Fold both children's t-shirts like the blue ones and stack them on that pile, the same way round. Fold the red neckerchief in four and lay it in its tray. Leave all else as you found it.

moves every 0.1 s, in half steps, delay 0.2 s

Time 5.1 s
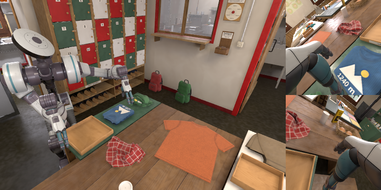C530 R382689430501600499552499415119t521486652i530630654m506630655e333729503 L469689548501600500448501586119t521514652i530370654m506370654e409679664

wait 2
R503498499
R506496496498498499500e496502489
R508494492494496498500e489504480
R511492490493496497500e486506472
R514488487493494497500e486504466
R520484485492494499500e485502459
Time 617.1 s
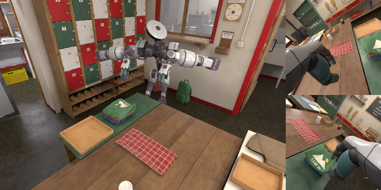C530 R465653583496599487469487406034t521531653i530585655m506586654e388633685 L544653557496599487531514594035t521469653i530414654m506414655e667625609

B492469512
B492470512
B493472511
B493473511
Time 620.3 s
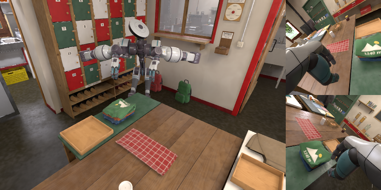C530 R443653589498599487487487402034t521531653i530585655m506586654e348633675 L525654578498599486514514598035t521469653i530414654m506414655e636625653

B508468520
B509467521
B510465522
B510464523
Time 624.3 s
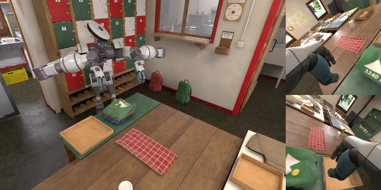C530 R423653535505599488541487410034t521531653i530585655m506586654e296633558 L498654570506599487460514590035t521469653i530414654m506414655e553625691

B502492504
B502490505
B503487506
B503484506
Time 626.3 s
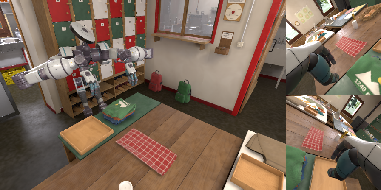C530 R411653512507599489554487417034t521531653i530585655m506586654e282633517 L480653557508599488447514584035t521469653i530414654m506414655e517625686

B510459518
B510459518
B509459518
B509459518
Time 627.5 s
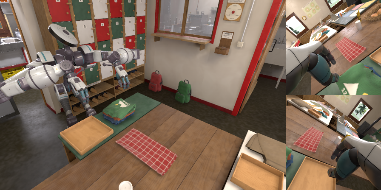C530 R402653485509599490566487426034t521531653i530585655m506586654e275633470 L464654541509599490434514574035t521469653i530414654m506414655e480625673

B507468514
B507469514
B507471513
B506473512
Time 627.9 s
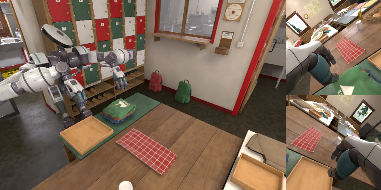C530 R400653478509599490569487429034t521531653i530585655m506586654e274633456 L459654536510599490431514571035t521469653i530414654m506414655e470625669

B505475511
B505477510
B505479509
B504481508
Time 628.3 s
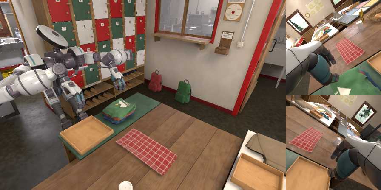C530 R399653471510599491572487432034t521531653i530585655m506586654e274633445 L456654531510599491429514569035t521469653i530414654m506414655e462625665

B503484507
B503486506
B502489505
B502492504
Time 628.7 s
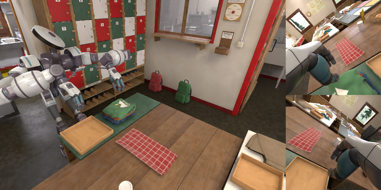C530 R398653467510599491573487433034t521531653i530585655m506586654e274633438 L454654528510599491427514567035t521469653i530414654m506414655e456625662

B501494503
hold
hold
hold
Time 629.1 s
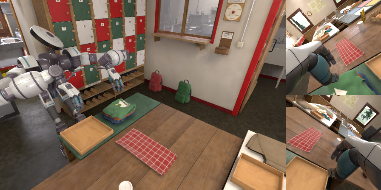C530 R398653465510599491574487434034t521531653i530585655m506586654e274633434 L453654527511599491426514566035t521469653i530414654m506414655e454625661

hold
hold
hold
hold
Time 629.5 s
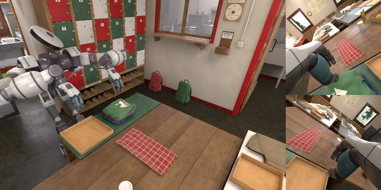C530 R398653465510599491574487434034t521531653i530585655m506586654e274633434 L453653527511599491426514566035t521469653i530414654m506414655e454625661

B508503501
B522508501
B535513502
B541515502
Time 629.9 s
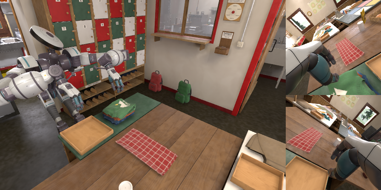C530 R399652465510599491574486434034t521531653i530585655m506586654e275633434 L453653527511599491426514566035t521469653i530414654m506414655e455625661

B537514503
B524509502
hold
hold
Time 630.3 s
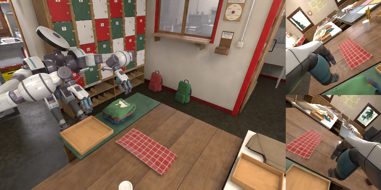C530 R417654459510599491575487435034t521531653i530585655m506586654e291633428 L471655522510599491426513565035t521469653i530414654m506414655e469625656

hold
hold
hold
hold
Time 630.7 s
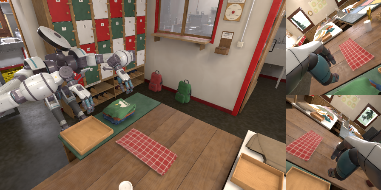C530 R417652459510599491575486435034t521531653i530585655m506586654e293633427 L471653522511599491426514565035t521469653i530414654m506414655e471625655

hold
hold
hold
hold
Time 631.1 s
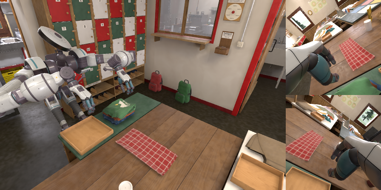C530 R418653459510599491575487435034t521531653i530585655m506586654e294633427 L472654522510599491426514565035t521469653i530414654m506414655e471625655

R511504496t500498500i500501500m500501500 L508504492t500502500i500499500m500499500
R518506493500498500500t500495500i500505500m500505500 L513506486500502500500t500505500i500495500m500495500
R536510487500496500500t500493500i500507500m500507500 L524510474500504500500t500507500i500493500m500493500
R552514481500494500500 L534514460500506500500
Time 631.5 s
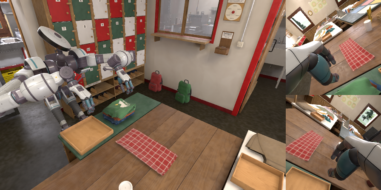C530 R418653459510599491575487435035t521530653i530586655m506586654e294633427 L472654521511599491426514565035t521470653i530414654m506414655e471625655

R567520476502492501500 L546520450502506501500
R573526473502492501500e543508506 L550526445501506503500e507508459
R575530473500492500500e545508506 L551528443499508502500e505508459
R572530474498492499500e544512508 L550528445498508499500e506510461
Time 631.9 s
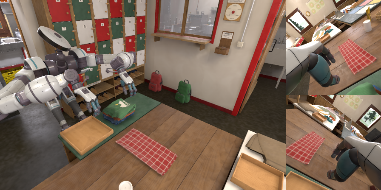C530 R428656455510599492577488438048t521524653i530592655m505592654e300635428 L479656514510599492428513568048t521476653i530408655m506407655e473627649

R570532474501492498500e544518510 L547532446498508499500e506514461
R570534474501492498500e545516511 L546534448500506500500
R569536475501492498500 L544536447500506500500
R567538476498492499500 L544536447498508499500
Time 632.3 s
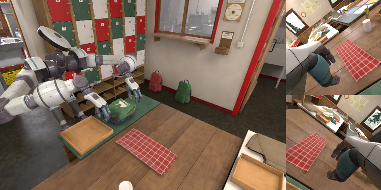C530 R444662450509599493581489443048t521524653i530592655m505593654e310637430 L489662502508599492432512572049t521476653i530407655m506407655e474629640

R567538476498492499500 L544538449498508499500
R564540478501492498500 L542540453500508500500
R562542477501492498500e539516515 L540540452500508500500e499514456
R562544477501492498500e541514516 L538542451498506499500e497512455
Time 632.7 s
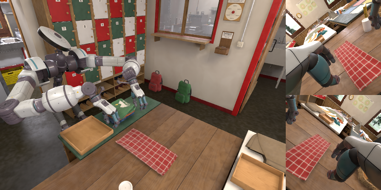C530 R458669444508599494584490447049t521524653i530592655m505593654e321641433 L499670491507599492436510576049t521476653i530407655m506407655e475633630

R563542479500492500500e546514520 L538544451500506500500
R563546479500492500500e547520522 L538546453
R564548478500492500500e552518525 L538548451502504501500
R564554478502494501500e557516529 L537552449502504501500
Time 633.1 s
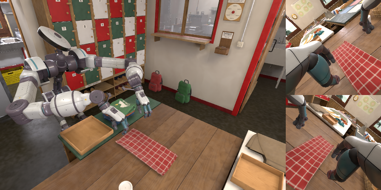C530 R471678440508600496587491452049t521524653i530592655m505593654e330644437 L507679481506600493440509579049t521476653i530407655m506407655e474636620

R564556478501494503500 L537556449502504501500
R561558479501494503500 L536558452502504501500
R557562483501494503500 L531562459502504501500
R551564483500494500500 L527562462502504501500
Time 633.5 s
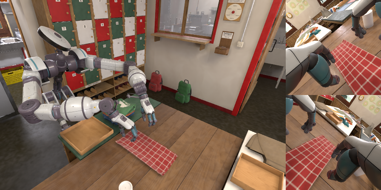C530 R485689435506600497590494457049t521524653i530592655m505593654e343647443 L515690471504600495442506581049t521476653i530407655m506407655e473640607

R540566487500494500500 L523564471502504501500
R531568489499496502500 L518564477e487526464
R520564493e525522524 L512564488500502500500e489524476
R512560497e513520516 L508556492
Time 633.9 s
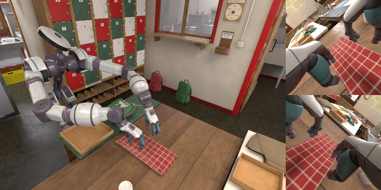C530 R494701432504600499592496460049t521524653i530592655m505593654e354652451 L521701463502600497444504583049t521476653i530407655m506407655e469646595

R505544498 L503540497
R502528501 L498528499
R500510500 L500512500
hold
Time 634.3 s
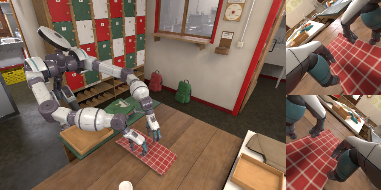C530 R498715431503600499592497462049t521524653i530592655m505593654e359656456 L523715461501600497445503584049t521476653i530407655m506407655e467651590

hold
hold
R502504501500498500500 L501502498
R502508501 L499506497
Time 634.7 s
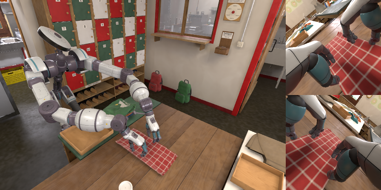C530 R498716431503600498592497462049t521524653i530592655m505593654e358657456 L523716461502600497445503584049t521476653i530407655m506407655e467652590

R504514502502496501500 L498512495500502500500
R504516502502496501500 L499514493500504500500
R506514502501496498500 L499512493
R503510499 L497508497500502500500
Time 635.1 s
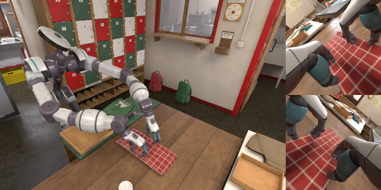C530 R499718431503600499593497463049t521524653i530592655m505593654e359658456 L523717460502600497446503584049t521476653i530407655m506407655e466653590

R500504500500498500500 L498504499
hold
hold
hold
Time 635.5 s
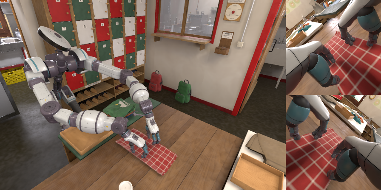C530 R499720431503600499594497465049t521524653i530592655m505593654e360659457 L523719459502600497447503585049t521476653i530407655m506407655e466654589

R501502498 L501502498
R501508498 L500508500
R500514500 L498514499
R500518500 L500518500
R500518500 L501518498
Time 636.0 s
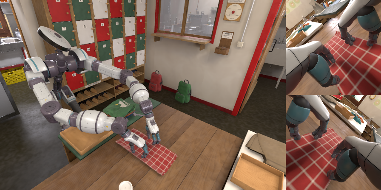C530 R500720431503600499594497465049t521524653i530592655m505593654e360659458 L523720459502600497447503585049t521476653i530407655m506407655e466654588

L501516498
R500514500
L503514499
Rt501498501
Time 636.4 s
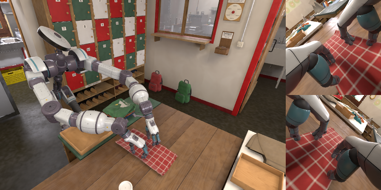C530 R499721431503600499594497465047t521525653i530592655m505593654e361660458 L522722459502600497447503585049t521476653i530407655m506407655e465655587

L502512501
R501512498t501497501 Lt502500501
Rt502497501 L503510499
hold
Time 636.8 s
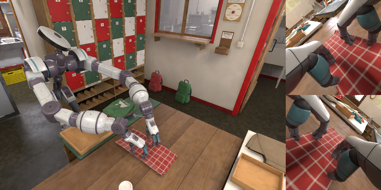C530 R499721431503600499594497465047t521525653i530592655m505593654e361660458 L522722459502600498447503585049t520477653i530407655m506407655e465655587

Rt502496500 L503512499
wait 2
Rt501503500i500496499m500497500 Lt501496500i500503500m500504500
Ri500494499m500495500 Lt500494500i500505500m500506500
Rt500504500i500495500 L502510501
R503512499i500496500m500495500 Lt501494500i500505500m500506500
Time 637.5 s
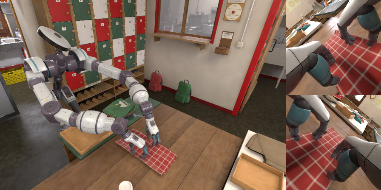C530 R499721431503600499594497466047t521524653i530592655m505592654e361660458 L523722459502600498447503585048t521476654i530408655m506408655e465655587

Rt500504500i500497500m500495500 Lt501494500i500505500m500506500
Ri500496500m500495500 Lt501494500i500505500m500506500
Ri500496500m500495500 Lt500494500i500505500m500506500
Rt501505500i500496500m500495500 Lt500494499i500505500m500506499
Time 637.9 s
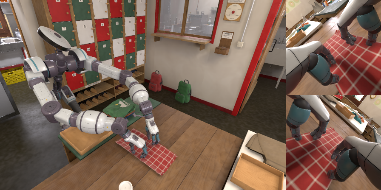C530 R499721431503600499594497465040t520526653i530586654m506586654e361660458 L522722459502600498447503585037t521472654i530414655m506416655e465655588

Rt501505500i500496500m500495500 Lt500494499i500505500m500506499
Rt501506500i500496500m500495500 Lt501494500i500505500m500505500
Rt501506500i500496500m500495500 Li500505500m500504500
Rt501506500i500496500m500495500 L503512499t501495500i500505500m500504500
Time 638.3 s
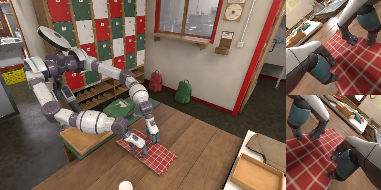C530 R499721431503600499594497465033t521527653i530581654m506580654e361660458 L522722459502600497447503585024t521466653i530420655m506423654e465655588

Rt501507500i500496500m500495500 Lt500494500i500505500m500505500
Rt501507500i500495500m500495500 Lt500493499i500505500m500505500
R503512497t501508500i500495500m500495500 L502512496t500494500i500505500m500505500
Rt500508499i500495500m500495500 Lt501494500i500506500m500505500
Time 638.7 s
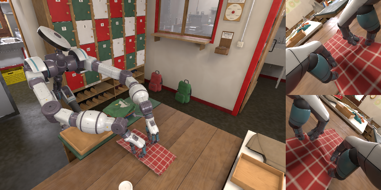C530 R499721431503600499594497465025t521530654i530577655m506574654e361660458 L522722459502600497447503585016t521463654i530426655m506428654e465655588

R503512499t500509499i500495500m500495500 Lt501499500i500506500m500506500
Rt500508499i500495500m500495500 L503512499i500506500m500507499
Rt501507500i500494500m500495500 Li500507499m500502499
Rt501507500i500494500m500494500 Lt501493499i500502499m501503498
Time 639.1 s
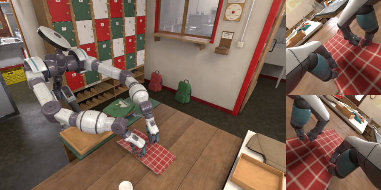C530 R499721431503600499594497465014t521536654i530572655m506568655e361660458 L522722459502600497447503585008t521460654i530432655m505431656e465655588

Rt501507500i500494500 Lt501489498i500503498m501504498
Rt501509499i500494499 Lt501486497i500504498m501506498
Rt500509499
Rt500510499
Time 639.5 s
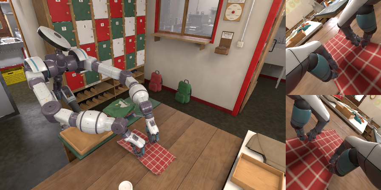C530 R499721431503600499594497466002t521541654i530565655m505562655e360660458 L523722459502600497447503585005t521460654i530436654m506432656e465655588

Rt501508498i500496499m501498499 Lt500488497
Rt501512497i500493498m501496498
Rt501514496i499491497
Rt501515496
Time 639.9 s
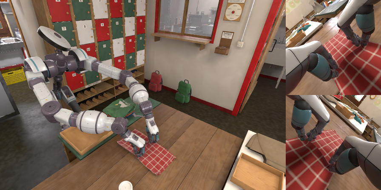C530 R499721432503600499594497466000t521543655i530564655m506562656e360660458 L523722459502600497447503585004t522458654i530436655m506432656e465655588

R502512496i499492497 Lt500488497
hold
hold
Li499506498m500507497
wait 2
Lt500488497i500506498
hold
R502514496
Lt499488497
L503510499
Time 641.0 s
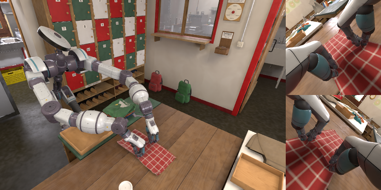C530 R499721431503600499594497465000t521544655i530563655m506562656e360660458 L523722459502600497447503585002t523457654i530436655m505434656e465655588

R502512496 Li500507497
L503510499t500491497m500501500
L503512499
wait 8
R501514498
hold
hold
R502510496t502518494i499489496m500494497 L503508499t500487496i499511496m500502499
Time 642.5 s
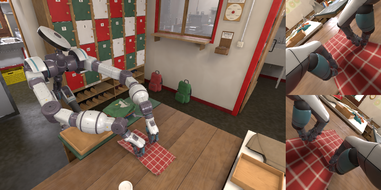C530 R499721431503600499594497465000t521544655i530563655m506562656e360660458 L522722459502600497447503585000t522454653i531435655m506440653e465656588

R501504498t502521493i499487495m500493496 L502502501t501485495i499512496m501503499
R499494497 L502492501t501484495i499513496
R499480497 L502478501
R498466499 L499464502
R497460501 L497458503500502500500t501484495i498512495m500504498
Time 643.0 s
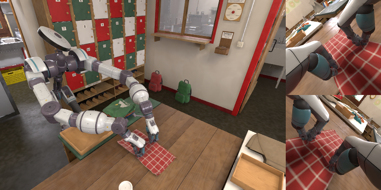C530 R499720431503600499594497465000t521544655i530563655m505561655e360660458 L523721459502600497447503585000t522453653i531436655m506440654e465655588

R497460501 L498460504
R497462501 L501462503
R498464499 L501462503
R498464499500502500500 L499460502e506476507
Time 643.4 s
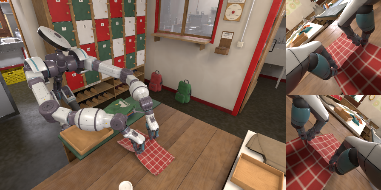C530 R499712431503600499594496465000t521544654i530563655m505561655e359657456 L522712460502600497448504585000t522453653i530436655m506440654e467652590

R499464502 L497462501e505478504
R497468501 L497468501e503482503
R498480499499500502500 L499480502
R499490497 L502488501
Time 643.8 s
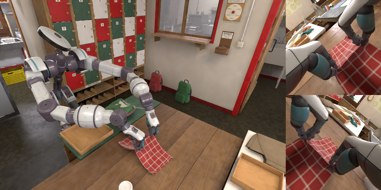C530 R499704431504600499593496465000t521544654i530563655m505561655e358654454 L522704460502600497448504585000t521452653i529436655m506440654e468648591

R500496500
R500498500
L498500499
hold
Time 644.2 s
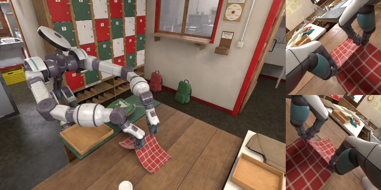C530 R498702431503600499593497465000t521544654i530563655m505561655e358652454 L522702460502600497448503585000t521452653i529436655m506440654e468646591

hold
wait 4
R500494500 L500494500
R500484500 L500484500
R498468499e496482494 L500470500
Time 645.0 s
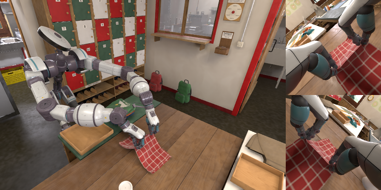C530 R498702431503600499593497465000t521544654i530563655m505561655e358652454 L522702460502600497448503585000t521452653i529436655m506440654e468646591

R498456499e494474493 L497458501
R496446500e495472491 L496446500
R495442502e492472492 L496438500
R494438499e492470492 L495440502
